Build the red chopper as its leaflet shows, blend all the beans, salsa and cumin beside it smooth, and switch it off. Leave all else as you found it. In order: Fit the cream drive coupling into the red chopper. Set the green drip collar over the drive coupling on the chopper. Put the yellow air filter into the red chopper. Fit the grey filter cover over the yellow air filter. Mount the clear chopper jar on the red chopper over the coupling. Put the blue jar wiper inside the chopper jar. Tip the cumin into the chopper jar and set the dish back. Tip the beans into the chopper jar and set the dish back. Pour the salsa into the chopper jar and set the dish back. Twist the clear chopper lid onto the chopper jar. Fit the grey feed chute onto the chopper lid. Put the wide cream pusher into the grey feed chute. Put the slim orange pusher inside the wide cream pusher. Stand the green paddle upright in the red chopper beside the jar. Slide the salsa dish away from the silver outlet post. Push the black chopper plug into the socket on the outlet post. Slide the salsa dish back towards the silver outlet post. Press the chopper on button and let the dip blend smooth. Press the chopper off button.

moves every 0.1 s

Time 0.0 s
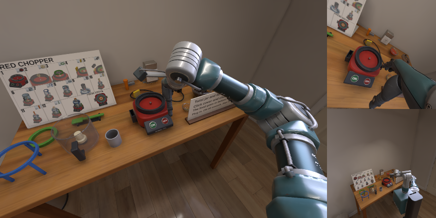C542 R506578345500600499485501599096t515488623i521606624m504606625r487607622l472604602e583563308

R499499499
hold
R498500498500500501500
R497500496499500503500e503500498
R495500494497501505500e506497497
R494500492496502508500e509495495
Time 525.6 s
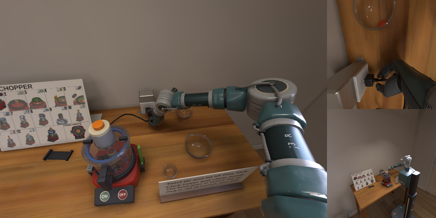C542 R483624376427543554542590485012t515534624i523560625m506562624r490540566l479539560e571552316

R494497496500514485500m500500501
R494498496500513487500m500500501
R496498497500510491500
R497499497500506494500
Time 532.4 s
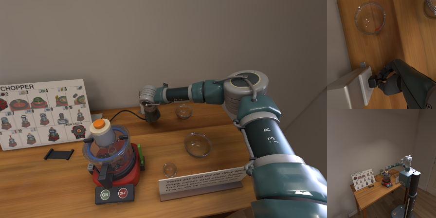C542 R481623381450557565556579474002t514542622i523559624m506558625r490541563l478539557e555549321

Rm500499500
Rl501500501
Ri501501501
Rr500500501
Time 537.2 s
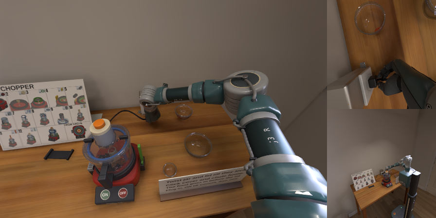C542 R481623381450557565556579474002t514542622i523559625m506558625r490540564l479539558e555549321

hold
hold
hold
hold
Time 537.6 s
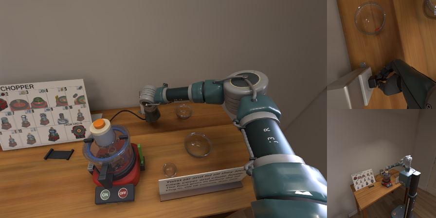C542 R481623381450557565556579474002t514542622i523559625m506558625r490540564l479539558e555549321

hold
hold
hold
hold
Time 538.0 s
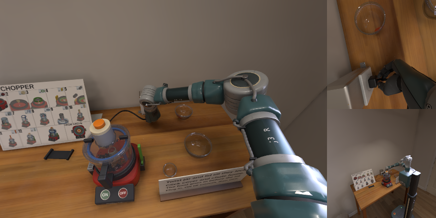C542 R481623381450557565556579474002t514542622i523559625m506558625r490540564l479539558e555549321

hold
hold
hold
hold
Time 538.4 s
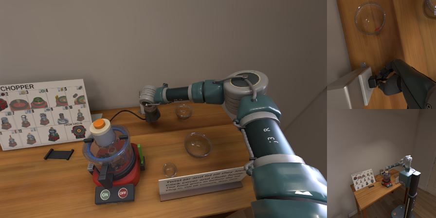C542 R481623381450557565556579474002t514542622i523559625m506558625r490540564l479539558e555549321

hold
hold
hold
hold
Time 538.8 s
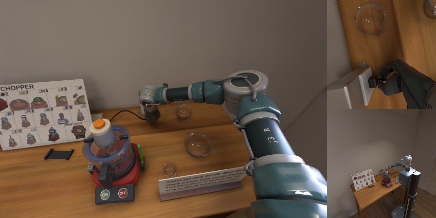C542 R481623381450557565556579474002t514542622i523559625m506558625r490540564l479539558e555549321

hold
hold
hold
hold
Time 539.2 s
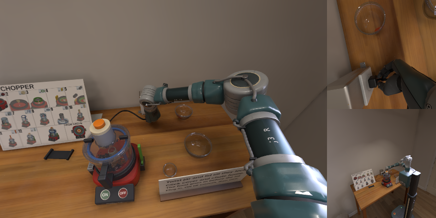C542 R481623381450557565556579474002t514542622i523559625m506558625r490540564l479539558e555549321

hold
hold
hold
R498501515
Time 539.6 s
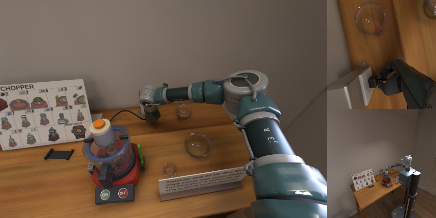C542 R481623381450557565556579474002t514542622i523559625m506558625r490540564l479539558e555549321

R497501516
R497501518
R497501519
hold
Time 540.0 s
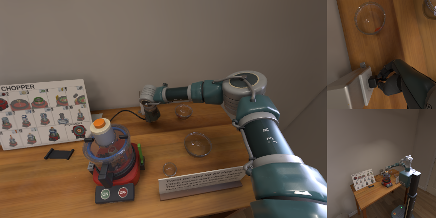C542 R481623382450557565556579474002t513542622i522559625m506558625r490541564l479539558e554550322

R497501519
hold
hold
R498501512
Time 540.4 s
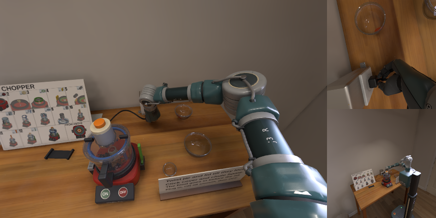C542 R481623382450557565556579473002t513542622i522559625m506558625r490541564l479539558e554550322

R499501506
R500501499
R500501495
R500500494t501495502
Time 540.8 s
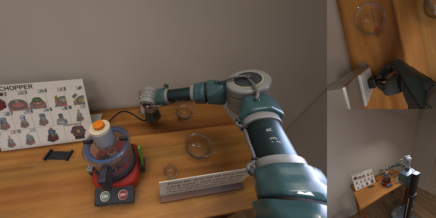C542 R482623379450556566555579475004t514539623i524560625m506557625r490540564l479539558e557549320

hold
hold
Rt501496501m500503501r500500502l500500501
Rm500504500l500500502
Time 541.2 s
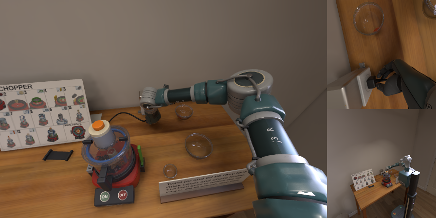C542 R482623378450556566555579475009t515535624i524560625m506559625r490540565l479539559e558548319

R499500497t500494500i500504500m500507500r500500502e498497500
R500500494t500489500i500509500m500510500
R500498491t500487500i500513500m500512500
R502493490
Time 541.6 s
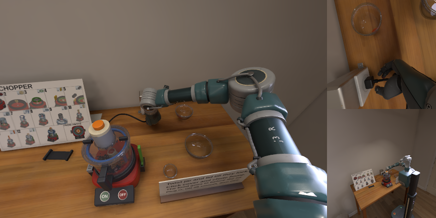C542 R483623376450556566555579475032t515523625i524570625m506571625r490540567l479539560e558547319

R504487490i500505500
R506480490
R509478491500499499500l500499500
R513478493499498497500
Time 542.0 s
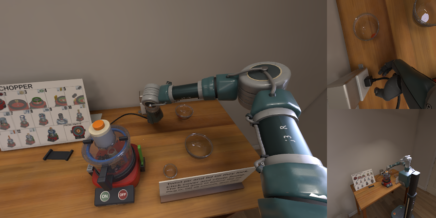C542 R486616373449556565556579475038t515520624i524573625m506574625r490540567l479539560e563543317

R521483498497494494500m500498500r500500499l500500499
R533490506493488488500
R542496512491484483500
R545498515489482482500
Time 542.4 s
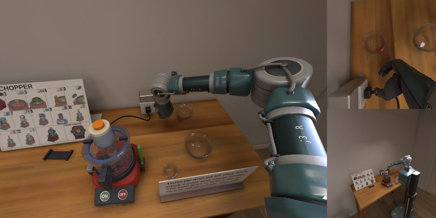C542 R500612375450570551573566480038t515520625i524573625m506573626r490540566l479539559e569539315

R545498515489482482500
R544498515490481481500
R544498515490481481500
R544498515490481481500
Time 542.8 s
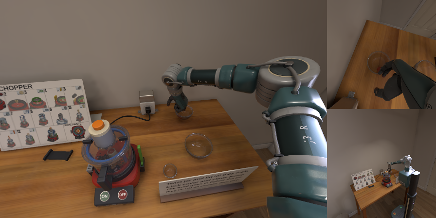C542 R519613381460588527590543493038t515520625i524573625m506573626r490540566l479539559e571538314

R544499514490482482500e494497502
R543499514490482481500
R540499514490482482500
R536499512491484484500
